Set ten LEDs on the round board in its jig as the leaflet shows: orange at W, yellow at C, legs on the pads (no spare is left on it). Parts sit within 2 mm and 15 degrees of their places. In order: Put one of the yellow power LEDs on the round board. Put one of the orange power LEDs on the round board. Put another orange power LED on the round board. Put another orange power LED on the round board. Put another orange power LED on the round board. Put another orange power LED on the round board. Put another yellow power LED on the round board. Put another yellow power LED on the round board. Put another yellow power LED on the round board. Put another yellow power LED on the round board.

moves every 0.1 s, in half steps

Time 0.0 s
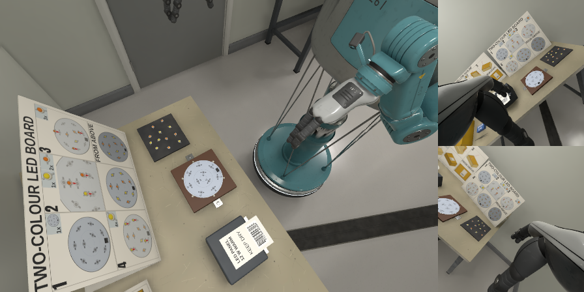C563 R488598399500600500416500446096t515488623i521606624m504606625e534588468 L559610315500600500584500554096t515512623i521394624m504394625e626617326

hold
B503503500
B510510500
B519519499
B528527498
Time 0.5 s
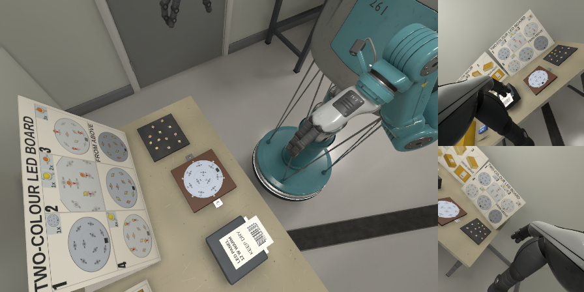C563 R486597392500600500416500446096t515488623i521606624m504606625e532588462 L557610308500600500584500554096t515512623i521394624m504394625e624617320

B536535498
B541540498
B543542498
B543542498
B541541498
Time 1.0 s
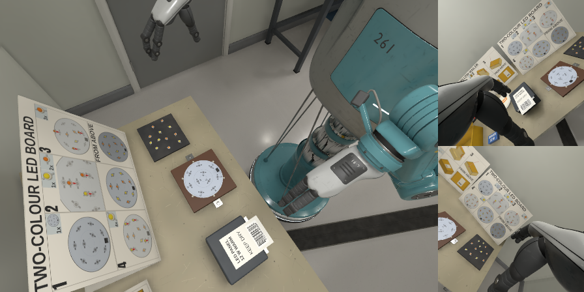C563 R479598361500600500416500446096t515488623i521606624m504606625e526588433 L549610276500600500584500553096t515512623i521394624m504394625e617617290

B537537498
B531530498
B523522499
B514514499
hold
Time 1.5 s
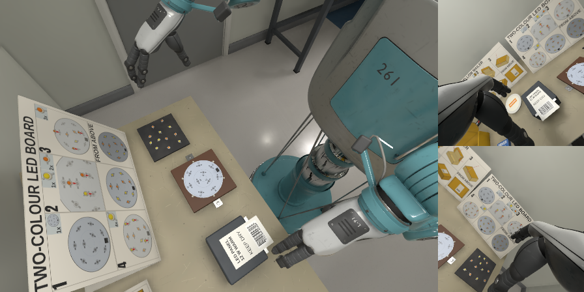C563 R474598343500600500415500447096t515488623i521606624m504606625e522588412 L545610258500600500585500553096t515512623i521394624m504394625e612617269

hold
hold
hold
hold
hold
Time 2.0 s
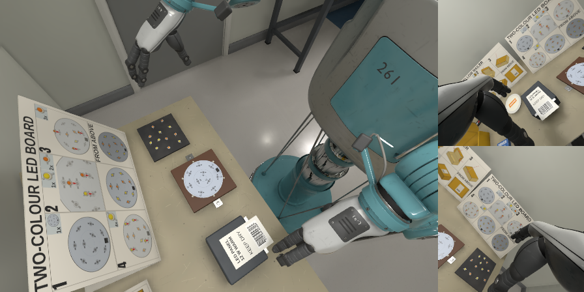C563 R475598344500600500415500447096t515488623i521606624m504606625e522588412 L545610259500600500585500553096t515512623i521394624m504394625e612617269

hold
hold
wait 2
Ri499500500m500491500
Ri497500500m500470494
Ri495500500m501447474
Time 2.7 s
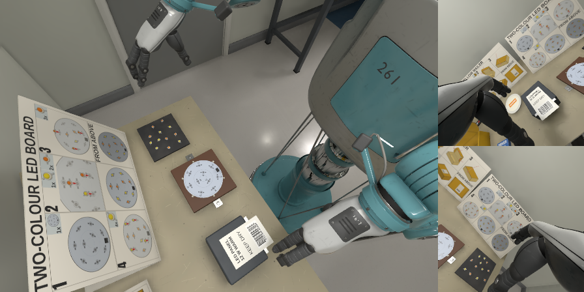C563 R475598344500600500415500447096t515488623i520606624m504595625e522588412 L545610259500600500585500553096t515512623i521394624m504394625e612617269

Ri495500500m502449453
Rm502469456
Rm501490474
Rm501498491
Rm500499498
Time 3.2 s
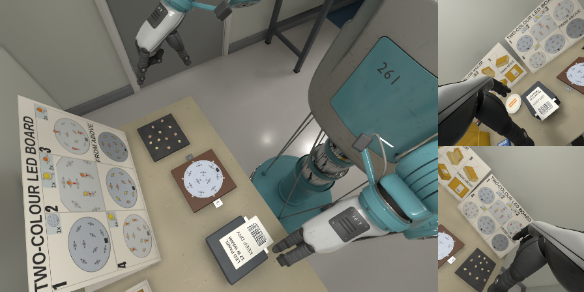C563 R475598344500600500415500447072t515488623i515605624m506544575e522588412 L545610259500600500585500553096t515512623i521394624m504394625e612617269

hold
Ri500498501
R498500499500502500500t500506502i500489502
R496502500500504500500t500511501i500483499
R492506497500506500500t500511501
R489512495500508500500t500511500i500490491
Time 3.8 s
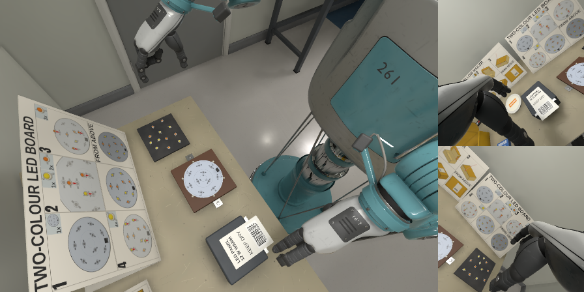C563 R474598344500600500414500449054t515497625i515589624m506543575e521589412 L545610259500600500585500553096t515512623i521394624m504394625e612617269

R485520493500510500500t500509496i500490484
R481526493500512500500t500511490i501489486
R481532493500512500500t500512483i501490491
R480536494500512500500t500510485i501490497
R480542494500510500500t501510491i501490500
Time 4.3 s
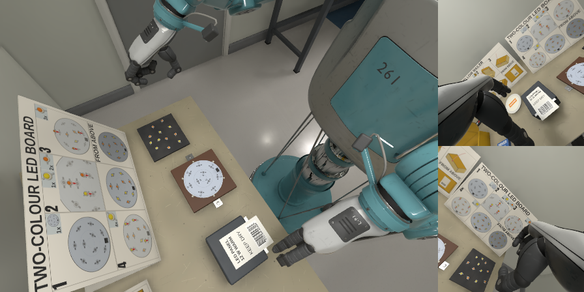C563 R469605342500600500409500458029t516515610i516573608m506543575e522591408 L545610259500600500585500553096t515512623i521394624m504394625e612617269

R481546493500510500500t501510497i501488500
R481548493499512502500t502511499i501495500
R481550493499512502500t501509500i501495500
R481554493500510500500t501507500
R479558492500510500500t500505500i500499500
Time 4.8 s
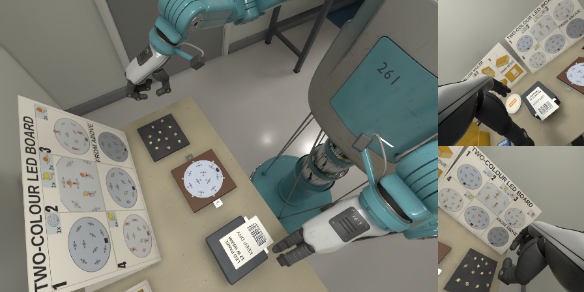C563 R464618340501600500405500467009t518529607i518562608m506543574e524596405 L545610259500600500585500553096t515512623i521394624m504394625e612617269

R479560492502512501500t500501498i501493497m500500499
R481560493502512501500t500498500i500499500m500501500
R481564493499510502500t500501500i500499500m500501500
R481566493499510502500t501508497i501494497m500500499
R480570494500512500500t500502500i500501500m500499500
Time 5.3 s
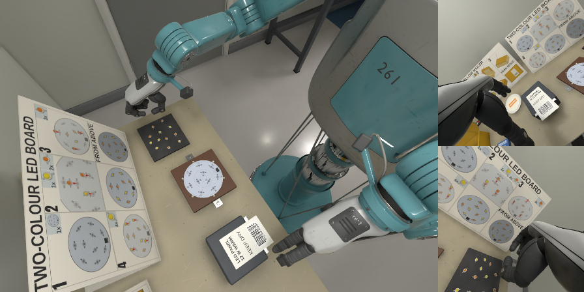C563 R458635338500600500403500477005t518532606i519559607m506544574e527601400 L545610259500600500585500553096t515512623i521394624m504394625e612617269

R481572493500512500500t500501501
R481574493499510502500t500498502m500500501
R481574493499510502500
R483570494500512500500
R484564495502512501500
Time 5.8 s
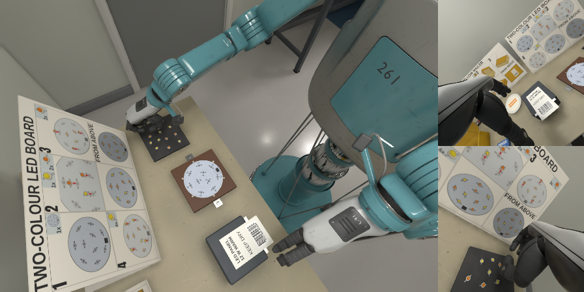C563 R453654336501600500401501487004t518533607i518561608m506543574e529606391 L545610259500600500585500553096t515512623i521394624m504394625e612617269

R487552494501510503500
R490538496499506502500
R494522498500504500500
hold
hold
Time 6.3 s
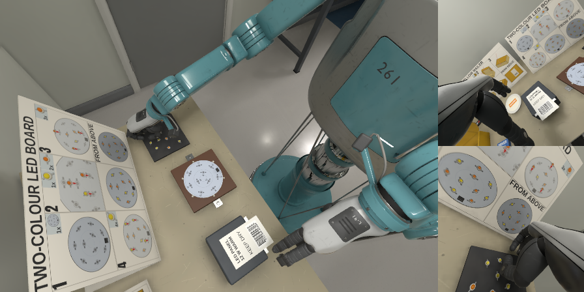C563 R451663335500600500400500493004t518533607i518561608m506543574e530607386 L545610259500600500585500553096t515512623i521394624m504394625e612617269

R500502500
R503512499500502500500
R506522499500504500500
R506528499500504500500
R506528499500504500500
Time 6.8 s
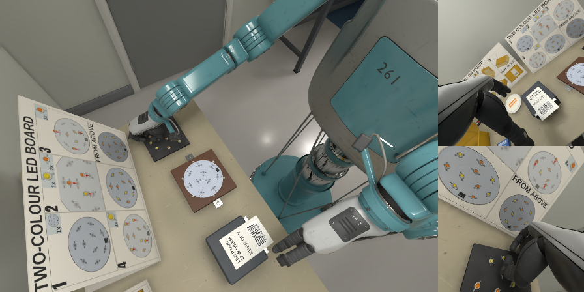C563 R452667335500600500400500495004t518533607i518561608m506543574e531608384 L545610259500600500585500553096t515512623i521394624m504394625e612617269

R504526500
R502522501
R500512500
hold
hold
Rt500505500i500496501
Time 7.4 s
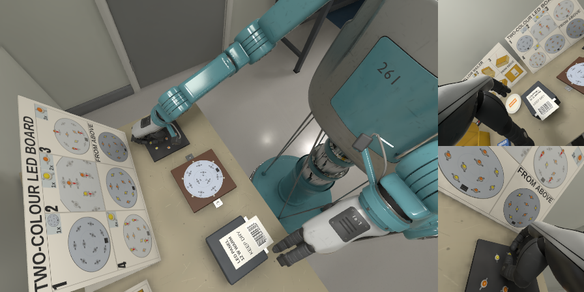C563 R452671335500600500400500496004t518533606i518561607m506543574e531608383 L545610259500600500585500553096t515512623i521394624m504394625e612617269

hold
R502502501500500500500i500495500
R502504501i501495500
Ri501495500
Rt500497500i500499500
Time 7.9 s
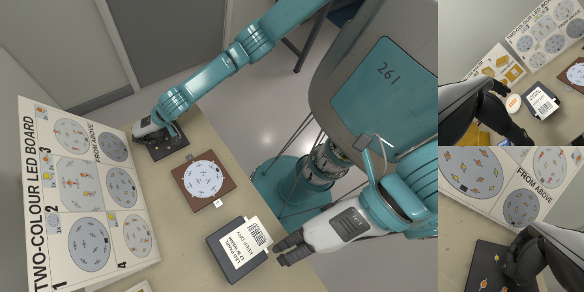C563 R452671335500600500400500496000t518537607i519555608m506543574e531608383 L545610259500600500585500553096t515512623i521394624m504394625e612617269

R503504499t500500498i500498498m500500498
Rt500502498m500500497
R503498499t500503498i500497498m500500497
R500490500i500497499m500500497
R505480496500502500500m500500497
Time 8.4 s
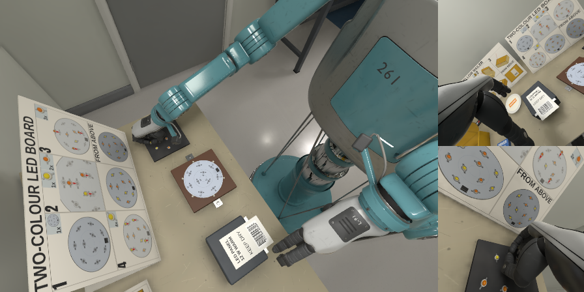C563 R452670335500600500400500496000t518536606i519555607m506544571e532608383 L545610259500600500585500553096t515512623i521394624m504394625e612617269

R518474487500506500500m500500497
R537474476500512500500m500500497
R550474466500518500500m500500497e521514490
R566476457500520500500
R577480447500522500500t500503499m500500497
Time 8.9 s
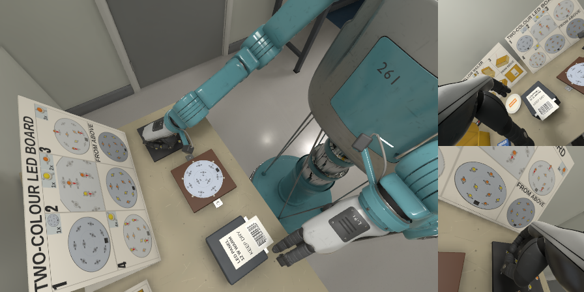C563 R465663327500600500401500510000t518536606i519555607m506544566e536612382 L545610259500600500585500553096t515512623i521394624m504394625e612617269

R584486442501522498500
R588494440501520498500e538518455
R588498440500520500500e523510465
R587500442500522500500e508502465
R582502446501522498500e512502458
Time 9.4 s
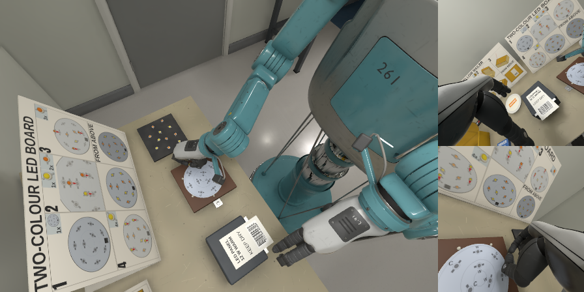C563 R488662311500600500404500530000t518536606i519555608m507544564e544616372 L545610259500600500585500553096t515512623i521394624m504394625e612617269

R573504452501520498500e525504450
R558508461501518498500e529504454
R543512470500514500500
R526512481500510500500
R512506493
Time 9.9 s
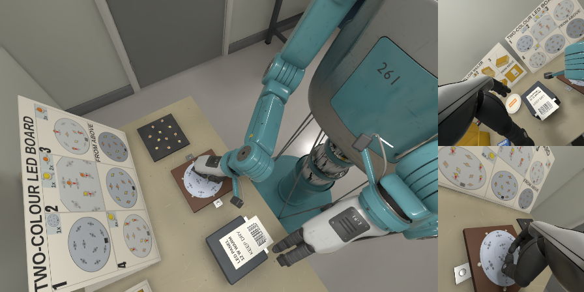C563 R500664303500600500409500542000t518536606i519555608m507544564e550616362 L545610259500600500585500553096t515512623i521394624m504394625e611617269

hold
hold
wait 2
R501510498500502500500
R502520497500504500500
R502522497
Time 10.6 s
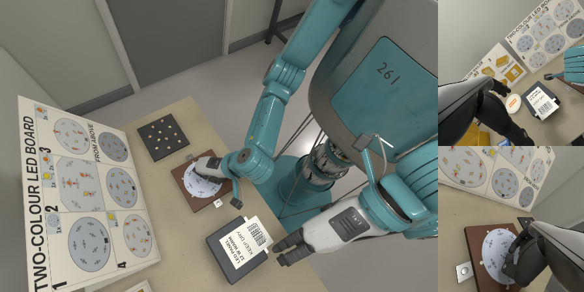C563 R501666303500600500410500543000t518536606i519555608m507544564e551616361 L545610259500600500585500553096t515512623i521394624m504394625e612617269

R499518497
R500512500
R500508500
hold
hold
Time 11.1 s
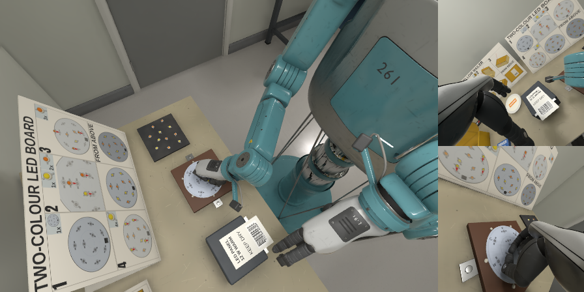C563 R501669303500600500410500544000t518536606i519555608m507544564e551616360 L545610259500600500585500553096t515512623i521394624m504394625e612617269

hold
R500500500t500501499i500498499
Rt500499500i500499500
Ri500501500
Rt500498500i500502500
Rt500497500i499505500m500500501
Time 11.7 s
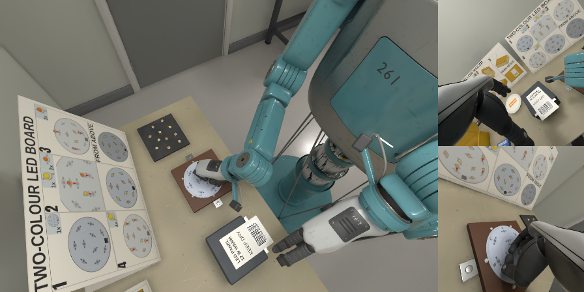C563 R501669303500600500410500544000t518535606i519555608m507544564e551616360 L545610259500600500585500553096t515512623i521394624m504394625e612617269

Ri499506500m500500505
Rm500500506
Rm500500506
R500496500m500500502
R500488500m500500502
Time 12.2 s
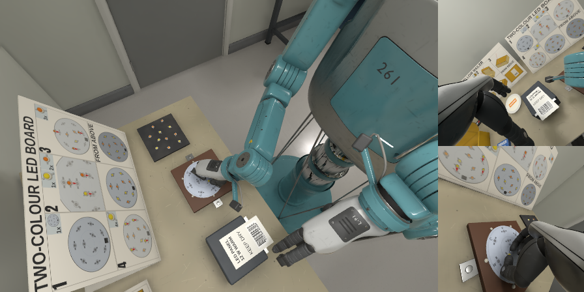C563 R501669303500600500410500544005t518533606i518561608m507543571e551616360 L545610259500600500585500553096t515512623i521394624m504394625e612617269

R494482506500498500500m500500502
R486478517500492500500
R476476534500486500500m500500502
R463474550500480500500m500500502
R453480563500478500500e469496575
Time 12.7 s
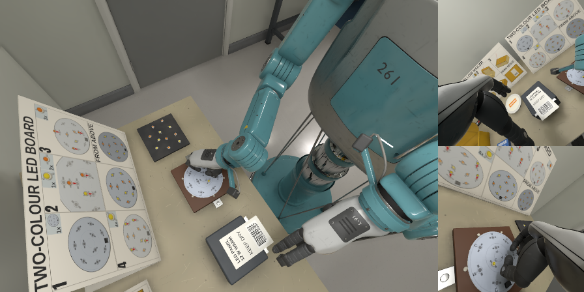C563 R496663309500600500406500535005t518533606i518561608m507543573e548617368 L545610259500600500585500553096t515512623i521394624m504394625e612617269

R444490573500476500500
R437498581501476498500
R435502584500476500500
R436500582500476500500
R437500583500476500500e472468584
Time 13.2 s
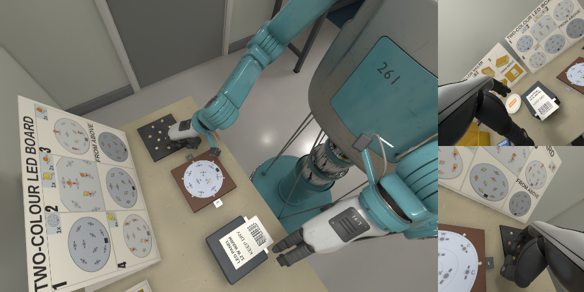C563 R480662330500600500401500513005t518533606i518561608m507543574e541613391 L545610259500600500585500553096t515512623i521394624m504394625e612617269

R437500583500476500500
R436500585500476500500
R441502578500476500500
R447506568499476502500
R457512556499480502500
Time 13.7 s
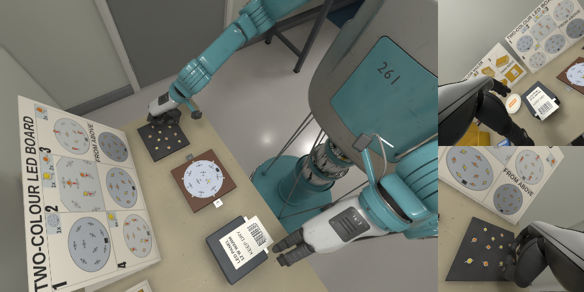C563 R464662351500600500400500491005t518533606i518561608m507543574e535603409 L545610259500600500585500553096t515512623i521394624m504394625e612617269

R469514542500484500500
R481510526500490500500
R492506512
R498502503500498500500
hold
